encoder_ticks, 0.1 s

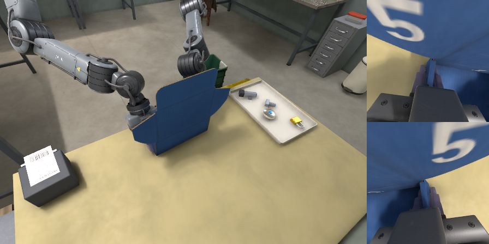R joints 32 13 -41 71 -22 -60 60, 639 -99 26, 52 2 -86, 3 -100 0, 12. L joints 30 13 -40 73 -18 -63 58, 635 105 26, 52 1 -85, 3 -100 0, 13. Torso joints 487. Base. Camera 974 -210 555, -54 36 -76, 52 86 4
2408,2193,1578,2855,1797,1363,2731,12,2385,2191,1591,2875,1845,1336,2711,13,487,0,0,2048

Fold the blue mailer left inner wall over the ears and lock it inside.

2401,2200,1575,2880,1805,1351,2736,28,2384,2197,1589,2893,1851,1329,2710,28,487,0,0,2048
